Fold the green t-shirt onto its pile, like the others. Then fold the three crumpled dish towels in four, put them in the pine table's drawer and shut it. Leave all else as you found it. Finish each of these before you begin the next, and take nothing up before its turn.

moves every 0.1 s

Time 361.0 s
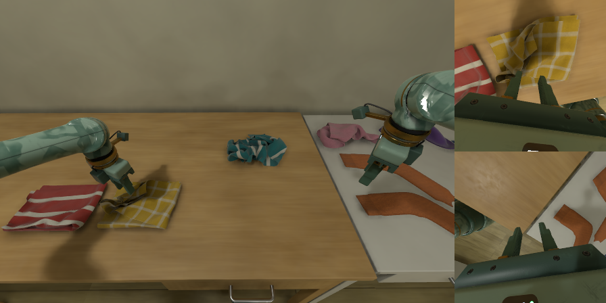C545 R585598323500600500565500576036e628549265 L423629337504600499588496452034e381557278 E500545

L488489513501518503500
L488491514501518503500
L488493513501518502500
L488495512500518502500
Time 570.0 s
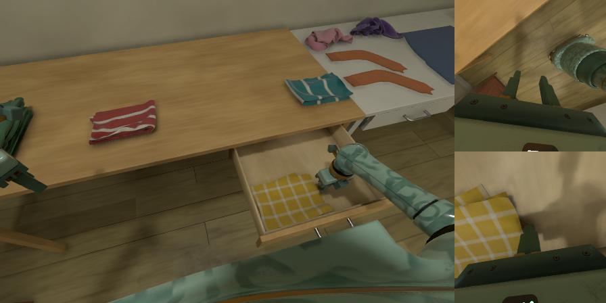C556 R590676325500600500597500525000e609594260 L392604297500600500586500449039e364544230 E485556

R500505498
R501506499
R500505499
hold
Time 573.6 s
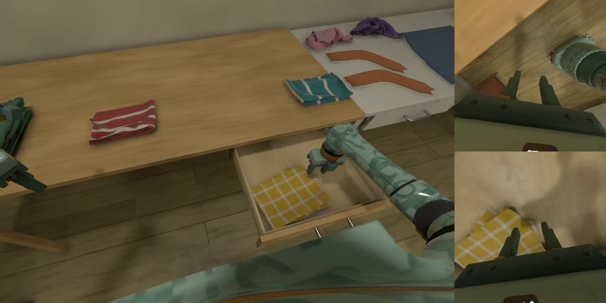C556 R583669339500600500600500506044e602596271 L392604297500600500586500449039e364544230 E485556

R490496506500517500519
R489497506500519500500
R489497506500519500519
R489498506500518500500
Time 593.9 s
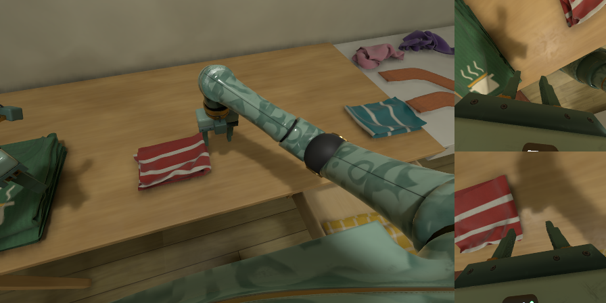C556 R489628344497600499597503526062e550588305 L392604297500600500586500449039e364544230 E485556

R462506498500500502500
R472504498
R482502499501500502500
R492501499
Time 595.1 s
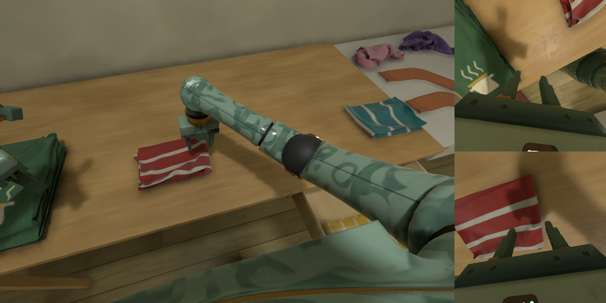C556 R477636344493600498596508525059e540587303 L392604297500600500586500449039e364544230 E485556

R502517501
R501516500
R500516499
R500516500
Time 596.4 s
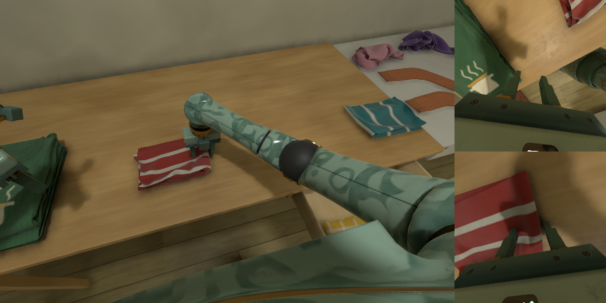C556 R477648345492600498596508525045e538589301 L392604297500600500586500449039e364544230 E485556

R494503498
R493502498500499503492
R492503498
R493503498499500502492
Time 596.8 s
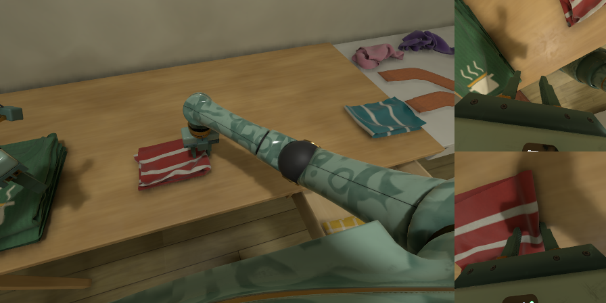C556 R476648344491600498596509525030e538589301 L392604297500600500586500449039e364544230 E485556

R492503498499500503500
R492503498499500503492
R492503498
R493503498500499502490
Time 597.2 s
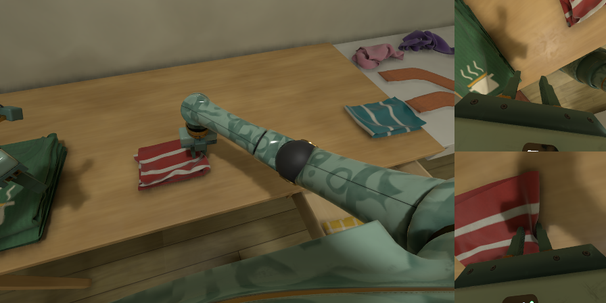C556 R474648344489599497596511525015e536588301 L392604297500600500586500449039e364544230 E485556

R493503498500499502500
R495503498500500502494
R496504498
R497504497499500501495
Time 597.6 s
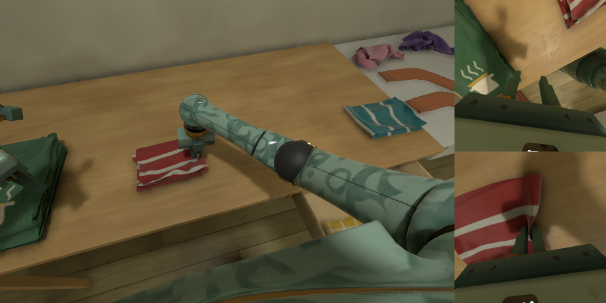C556 R471647344487599498596513525007e536588301 L392604297500600500586500449039e364544230 E485556

R496504497499500500495
R496505497499500500500
R497505498
hold
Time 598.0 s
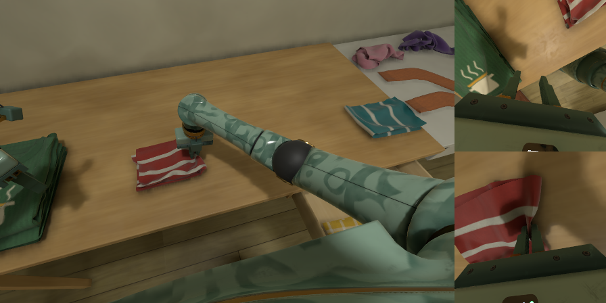C556 R470647343486599496596514525007e535588301 L392604297500600500586500449039e364544230 E485556

R500505498500500500500
hold
hold
R500499499
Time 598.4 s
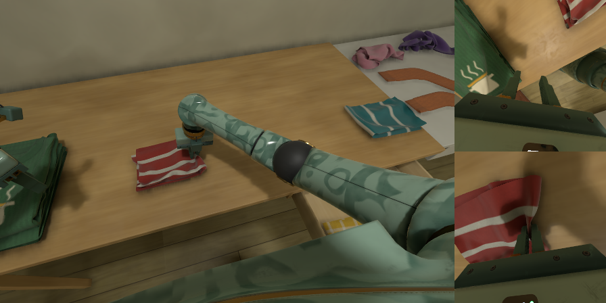C556 R470647343486599497596514525007e535588300 L392604297500600500586500449039e364544230 E485556

R500493499
R500487499
R500482499
R498478499
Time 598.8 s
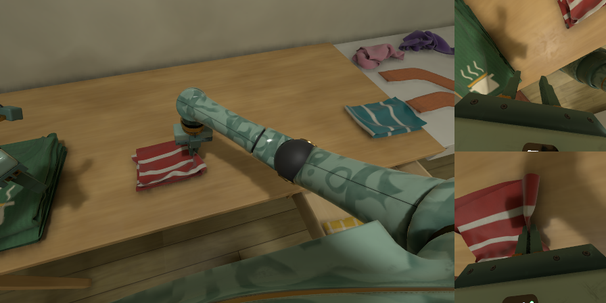C556 R470641343486599497596514525004e536588301 L392604297500600500586500449039e364544230 E485556

R496475498500500499500
R493472497
R491469497500500498500
R491468496500500498500
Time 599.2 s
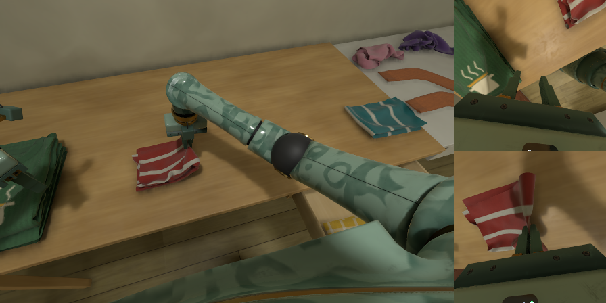C556 R467629342488599497596512525004e534585303 L392604297500600500586500449039e364544230 E485556

R491468496501500498500
R490468495500500498500
R489467495500500498500
R490467495500500497500
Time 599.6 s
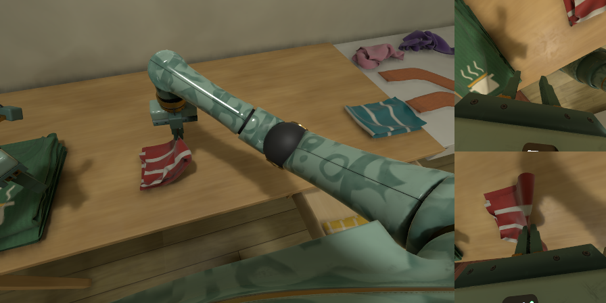C556 R463615340491600498596509525004e529579305 L392604297500600500586500449039e364544230 E485556

R490467494501500497500
R492469494
R494471494500500498500e495479510
R498474495500500497500e500476513
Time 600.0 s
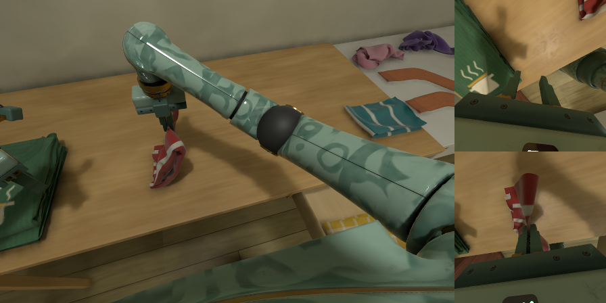C556 R460603337495600499597505526004e525572308 L392604297500600500586500449039e364544230 E485556

R501475495e504476514
R502477494500500498500e506477513
R502478493e507476513
R502480491500500499500e507476512
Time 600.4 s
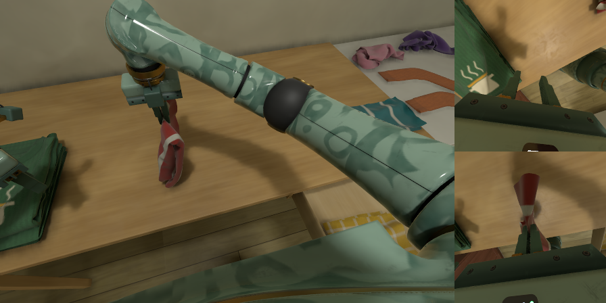C556 R460593335498600500597502526004e527562314 L392604297500600500586500449039e364544230 E485556

R503481490500500498500
R503483489
R503486490500500499500
R503491494500500499500
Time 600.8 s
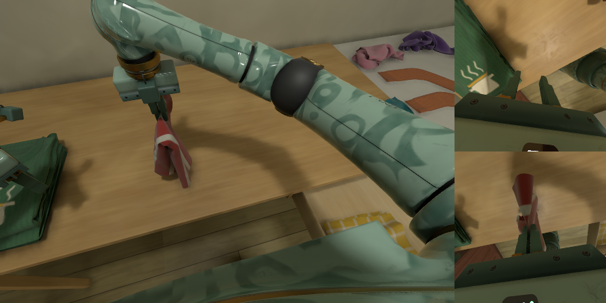C556 R461587331500600501597500526004e529554317 L392604297500600500586500449039e364544230 E485556

R501496497
R500499499
hold
hold
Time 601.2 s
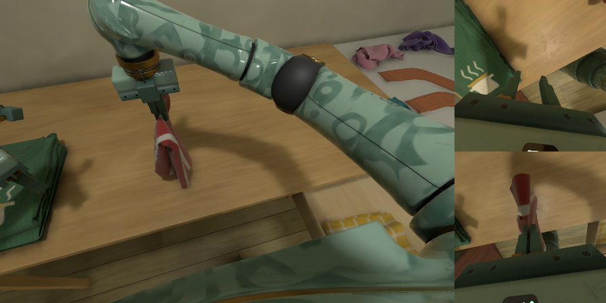C556 R461587330500600500597500526004e529553317 L392604297500600500586500449039e364544230 E485556

hold
hold
hold
hold
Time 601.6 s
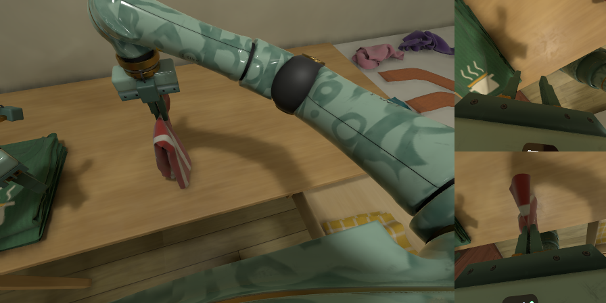C556 R461587330500600500597500526004e529553317 L392604297500600500586500449039e364544230 E485556

hold
hold
hold
hold
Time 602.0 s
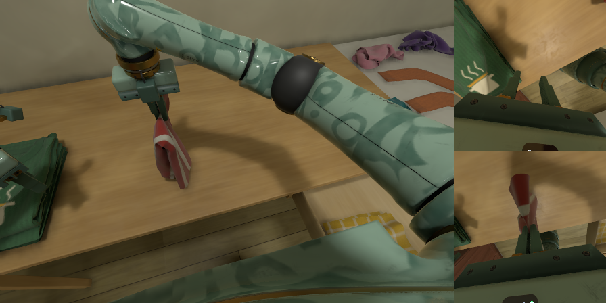C556 R461587330500600500597500526004e529553317 L392604297500600500586500449039e364544230 E485556

hold
hold
hold
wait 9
R503499499
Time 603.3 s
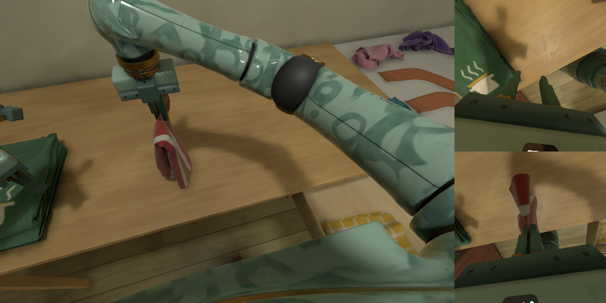C556 R462587330500600500597500526004e529553317 L392604297500600500586500449039e364544230 E485556

R507499498
R513499497
R518499495
R524498494
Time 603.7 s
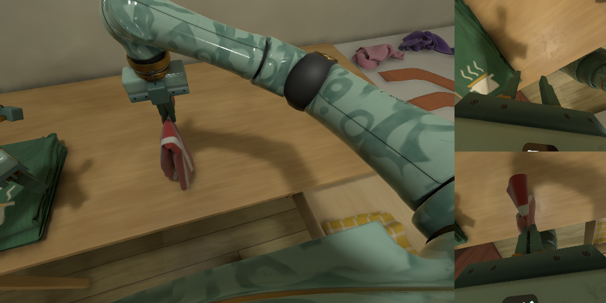C556 R468587329500600500597500526004e535553319 L392604297500600500586500449039e364544230 E485556

R529498493
R533498492
R537498491
R540498490
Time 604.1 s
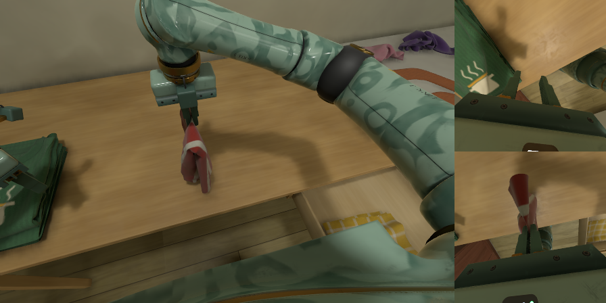C556 R480586326500600501597500526004e549552322 L392604297500600500586500449039e364544230 E485556

R542498489
R544498489
R545498488
R546497488
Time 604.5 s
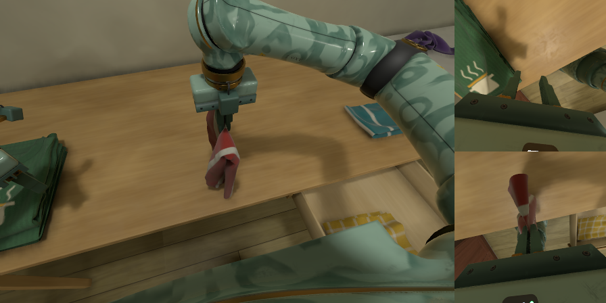C556 R500585320500600501597500526004e568550322 L392604297500600500586500449039e364544230 E485556

R546497489e545498492
R545498489e543500489
R543499489e542499486
R541498490e540497484
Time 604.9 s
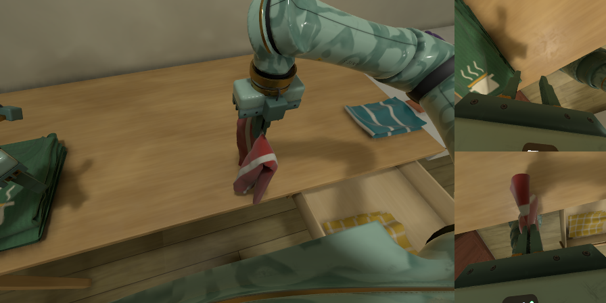C556 R519585316500600500597500526004e587550317 L392604297500600500586500449039e364544230 E485556

R539498490e539498482
R536498491
R531498493
R526499494
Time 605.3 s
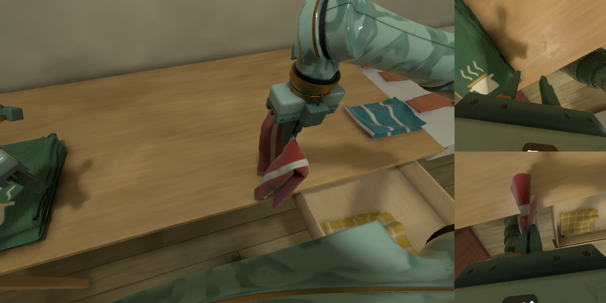C556 R533584312500600500597500526004e602549310 L392604297500600500586500449039e364544230 E485556

R521499495
R515499496
R510499497500500500500
hold
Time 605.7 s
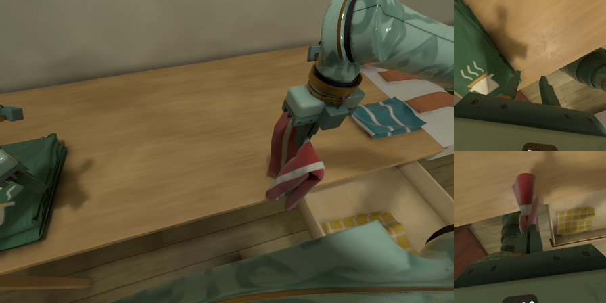C556 R539584311500600500597500526004e608548305 L392604297500600500586500449039e364544230 E485556

hold
R500500500
hold
hold
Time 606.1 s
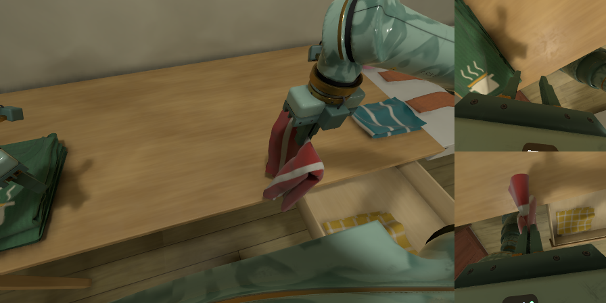C556 R539584311500600500597500526004e609548304 L392604297500600500586500449039e364544230 E485556

B498499500
B493495500
R501499499 B487490500
B480485500
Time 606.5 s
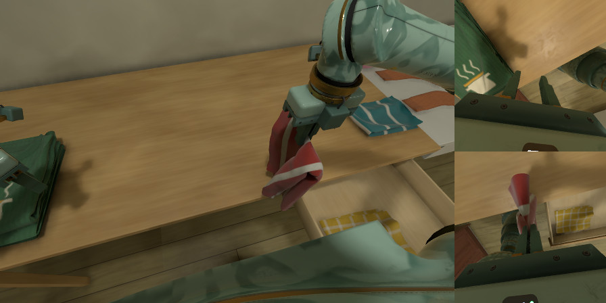C556 R539584311500600500597500526004e608548305 L392604297500600500586500449039e364544230 E485556

B474480500
B468476500
B463473500
B460471500
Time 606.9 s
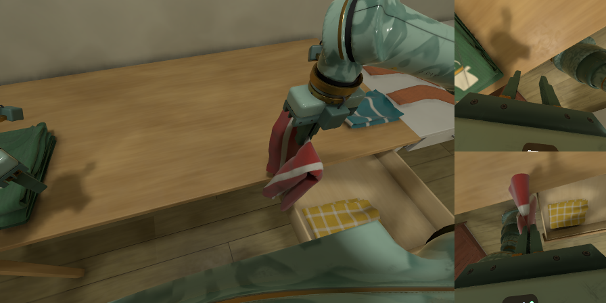C556 R539584311500600500597500526004e607548306 L392604297500600500586500449039e362544231 E485556

B458469500
B456467500
B456467500
B457468500
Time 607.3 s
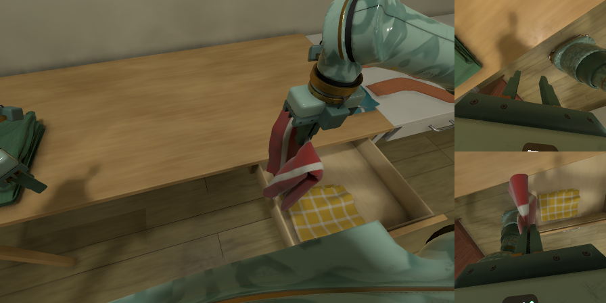C556 R539584311500600500597500526004e606548306 L392604297500600500586500449039e362544232 E485556

B459470500
B462472500
B467475500
B472479500
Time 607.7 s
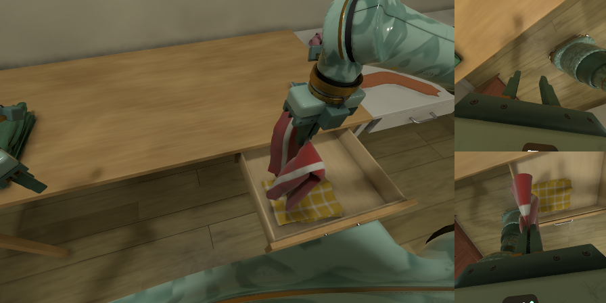C556 R539584311500600500597500526004e607548306 L392604297500600500586500449039e362544231 E485556

B478484500
B485489500
B492494500
hold
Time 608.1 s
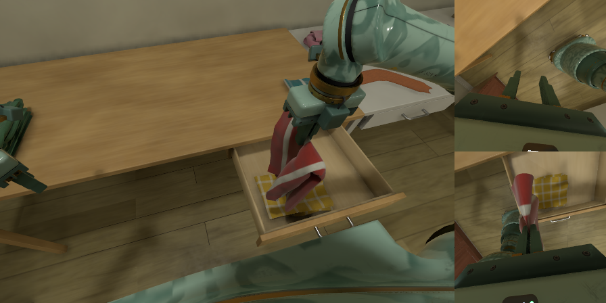C556 R539584311500600500597500526004e608548305 L392604297500600500586500449039e364544230 E485556

hold
hold
hold
hold
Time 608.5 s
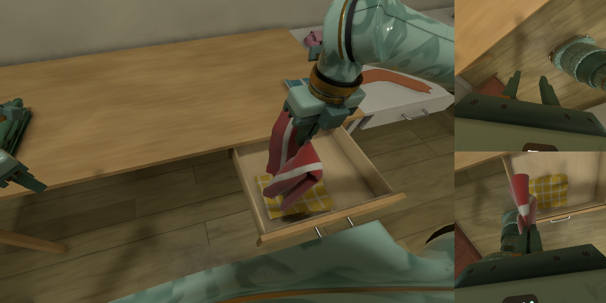C556 R539584311500600500597500526004e609548304 L392604297500600500586500449039e364544230 E485556

hold
hold
hold
hold
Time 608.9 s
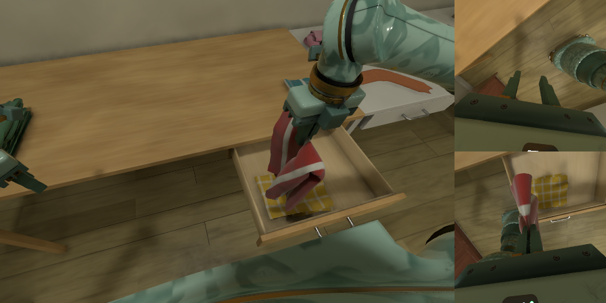C556 R539584311500600500597500526004e609548304 L392604297500600500586500449039e364544230 E485556

hold
hold
hold
hold
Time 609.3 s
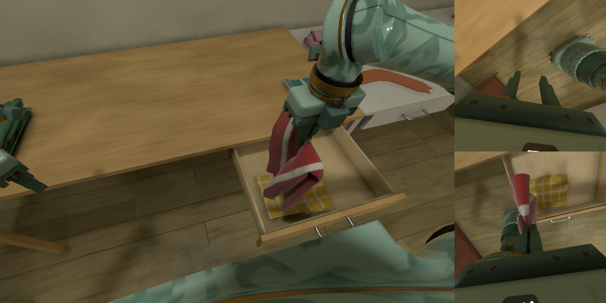C556 R539584311500600500597500526004e609548304 L392604297500600500586500449039e364544230 E485556

hold
hold
hold
hold
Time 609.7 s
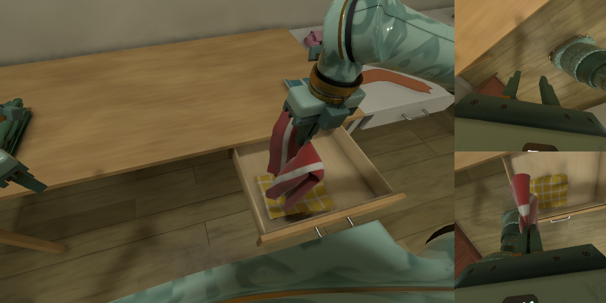C556 R539584311500600500597500526004e609548304 L392604297500600500586500449039e364544230 E485556

hold
hold
hold
hold
hold
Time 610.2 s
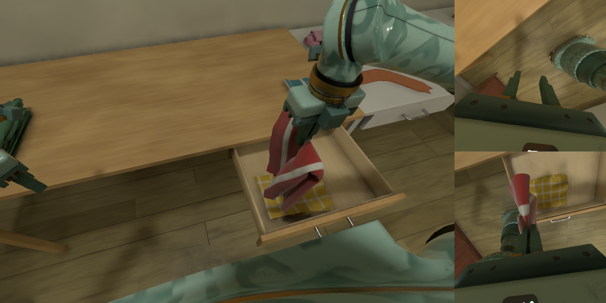C556 R539584311500600500597500526004e609548304 L392604297500600500586500449039e364544230 E485556

R501511499
R501522499
R501527499
R502526499
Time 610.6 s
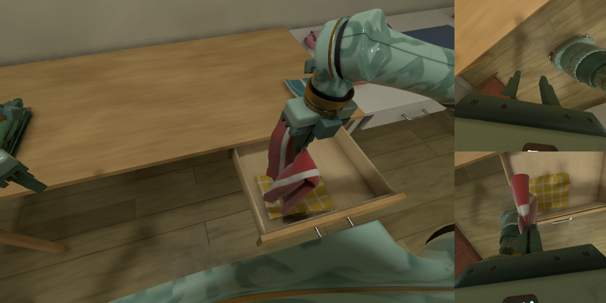C556 R539592311500600500597500526004e609553303 L392604297500600500586500449039e364544230 E485556

R502524499
R502523500
R503523500e501517491
R504522500
